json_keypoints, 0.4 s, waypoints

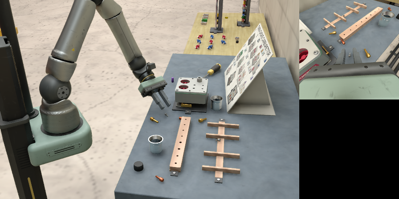R 443 -112 49, 16 -80 -58, -98 -20 -1, 23. Base. Camera -150 -1234 746, 37 80 -47, 90 -44 -4
{"arm": {"points": [423.2, -16.7, 118.9, 463.9, -108.2, 49.4, 421.9, -116.6, 49.0]}, "base": [0.0, 0.0, 0.000]}

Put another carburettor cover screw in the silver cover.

{"arm": {"points": [434.2, -15.0, 84.3, 465.2, -110.6, 15.3, 422.5, -114.7, 15.3]}, "base": [-0.1, -0.1, 0.000]}
